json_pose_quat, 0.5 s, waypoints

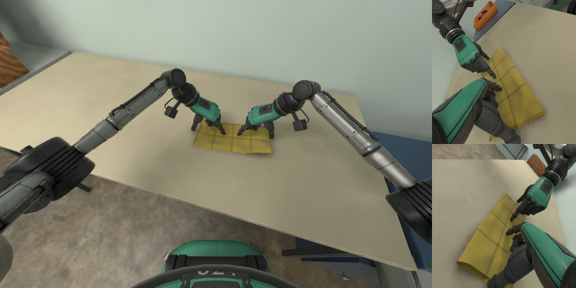R 519 -143 794, 4 -5 -100, 16 99 -4, 71, tips 15 -12 123, 15 105 123, 6 43 74, -10 40 66, -22 39 60. L 541 29 795, 5 4 -100, 14 99 5, 71, tips 15 12 123, 15 -106 124, 6 -44 74, -10 -41 65, -21 -40 59. Base. Head 0 45. Camera 148 0 1253, 58 0 -81, 0 -100 0
{"right": {"position": [0.519, -0.143, 0.794], "rotation": [0.023, 0.079, 0.996, -0.022], "gripper": 0.071, "thumb": [0.015, -0.012, 0.123], "index": [0.015, 0.105, 0.123], "middle": [0.006, 0.043, 0.074], "ring": [-0.010, 0.040, 0.066], "little": [-0.022, 0.039, 0.060]}, "left": {"position": [0.541, 0.029, 0.795], "rotation": [0.025, 0.069, 0.997, 0.022], "gripper": 0.071, "thumb": [0.015, 0.012, 0.123], "index": [0.015, -0.106, 0.124], "middle": [0.006, -0.044, 0.074], "ring": [-0.010, -0.041, 0.065], "little": [-0.021, -0.040, 0.059]}, "base": [0.000, 0.000, 0.000], "head": [0.001, 0.786]}

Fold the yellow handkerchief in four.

{"right": {"position": [0.519, -0.143, 0.791], "rotation": [0.023, 0.079, 0.996, -0.023], "gripper": 0.072, "index": [0.015, 0.106, 0.123], "little": [-0.021, 0.039, 0.060]}, "left": {"position": [0.541, 0.029, 0.791], "thumb": [0.015, 0.012, 0.124]}}
